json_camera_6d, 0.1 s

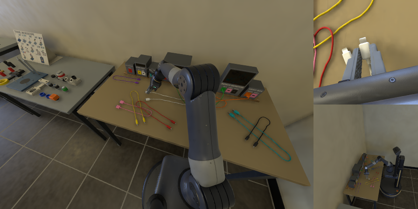R -62 -98 764, -49 52 70, 4 -79 61, 17. Base. Camera 593, 0 -61 -79
{"arm": {"position": [-0.062, -0.098, 0.764], "rotation": [-0.871, -0.330, -0.364, 0.043, -0.790, 0.612], "gripper": 0.017}, "base": [0.000, 0.000, 0.000]}

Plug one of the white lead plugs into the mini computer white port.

{"arm": {"position": [-0.062, -0.101, 0.760], "rotation": [-0.871, -0.330, -0.365, 0.042, -0.789, 0.613], "gripper": 0.000}, "base": [0.000, 0.000, 0.000]}
